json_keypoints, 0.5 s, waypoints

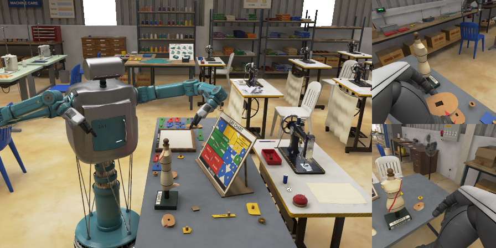R 489 -198 335, 1 58 -81, 100 0 1, 41, tips 15 8 125, 15 85 126, 6 43 74. L 498 331 272, -40 -36 -84, -66 75 -1, 25, tips 15 -18 124, 16 -72 125, 7 -44 65. Base. Camera 1861 -579 854, -80 51 -33, 53 84 1
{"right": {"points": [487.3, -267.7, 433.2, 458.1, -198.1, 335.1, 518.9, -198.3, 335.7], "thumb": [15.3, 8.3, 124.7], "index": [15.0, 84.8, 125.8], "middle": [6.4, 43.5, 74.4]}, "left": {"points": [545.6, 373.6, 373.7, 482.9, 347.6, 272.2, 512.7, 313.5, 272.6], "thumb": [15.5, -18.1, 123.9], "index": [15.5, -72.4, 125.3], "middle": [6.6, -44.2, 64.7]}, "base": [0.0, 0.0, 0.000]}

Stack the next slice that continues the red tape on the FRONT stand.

{"right": {"points": [487.3, -267.7, 433.3, 458.1, -198.2, 335.1, 518.9, -198.4, 335.7], "thumb": [15.3, 8.5, 124.7], "index": [14.9, 84.6, 125.8], "middle": [6.4, 44.0, 74.1]}, "left": {"points": [552.6, 428.1, 410.9, 521.6, 368.3, 310.4, 550.8, 360.5, 310.6], "thumb": [16.5, -29.1, 122.9], "index": [16.5, -61.2, 123.3], "middle": [6.6, -45.2, 63.2]}}
